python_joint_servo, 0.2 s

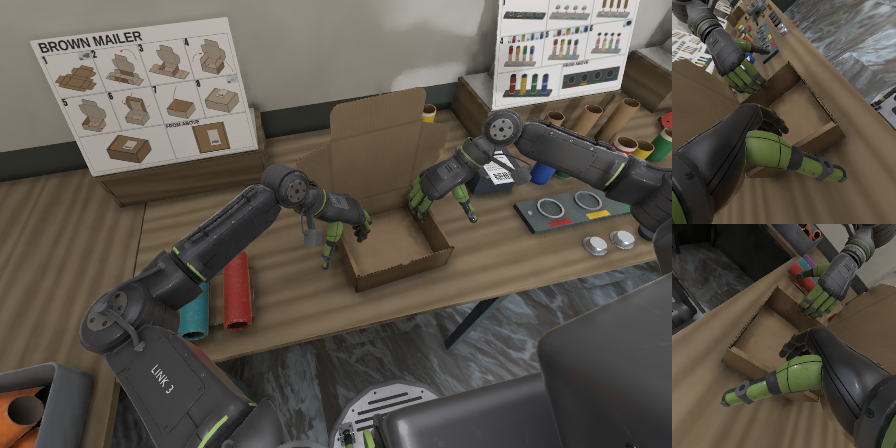R joints 75 43 -74 90 107 -73 -54, 476 -127 105, -1 -1 -100, -10 100 -1, 79, tips 69 -18 109, 21 76 126, 4 76 125, -13 77 122, -28 78 109. L joints 73 43 -75 101 97 -63 -32, 453 85 100, 0 0 -100, -9 100 0, 78, tips 69 17 108, 21 -76 125, 4 -76 125, -12 -77 122, -28 -79 109. Torso joints 381. Base. Camera 82 173 686, 58 -10 -81, -21 -98 -3
right.servo_j([1.301, 0.743, -1.288, 1.565, 1.875, -1.272, -0.936])
right.gripper.move(0.079)
right.move_thumb(0.069, -0.018, 0.109)
right.move_index(0.021, 0.076, 0.126)
right.move_middle(0.004, 0.076, 0.125)
right.move_ring(-0.013, 0.077, 0.122)
right.move_little(-0.028, 0.078, 0.109)
left.servo_j([1.278, 0.747, -1.312, 1.761, 1.699, -1.107, -0.563])
left.gripper.move(0.078)
left.move_thumb(0.069, 0.017, 0.108)
left.move_index(0.021, -0.076, 0.125)
left.move_middle(0.004, -0.076, 0.125)
left.move_ring(-0.012, -0.077, 0.122)
left.move_little(-0.028, -0.079, 0.109)
torso.move(0.381)
base.move(0.000, 0.000, 0.000)

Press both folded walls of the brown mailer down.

right.servo_j([1.265, 0.742, -1.324, 1.552, 1.861, -1.219, -0.975])
right.gripper.move(0.060)
right.move_thumb(0.015, -0.001, 0.124)
right.move_index(0.021, 0.074, 0.125)
right.move_middle(0.004, 0.075, 0.125)
right.move_ring(-0.013, 0.075, 0.122)
right.move_little(-0.028, 0.076, 0.109)
left.servo_j([1.229, 0.743, -1.331, 1.743, 1.669, -1.063, -0.595])
left.gripper.move(0.059)
left.move_thumb(0.015, -0.001, 0.124)
left.move_index(0.021, -0.074, 0.125)
left.move_middle(0.004, -0.074, 0.125)
left.move_ring(-0.012, -0.075, 0.122)
left.move_little(-0.028, -0.077, 0.109)
torso.move(0.382)
